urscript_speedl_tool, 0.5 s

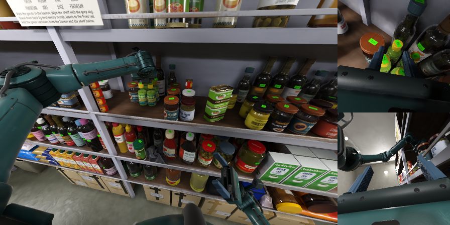R 172 392 215, -62 -75 23, 34 1 94, 100. L -135 199 595, -24 55 80, 96 -1 29, 41. Base. Head 10 35. Camera 1438, 0 57 82, 100 0 0

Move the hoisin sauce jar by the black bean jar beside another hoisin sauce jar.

speedl(in_tool([0.000, 0.000, 0.000, 0.00, 0.00, 0.00]), a=5) # right
rq_move(23) # right
speedl(in_tool([-0.010, 0.159, -0.011, -0.13, -0.03, 0.08]), a=5) # left
rq_move(88) # left
set_base([0.000, 0.000, 0.000])
set_head([0.00, 0.00])
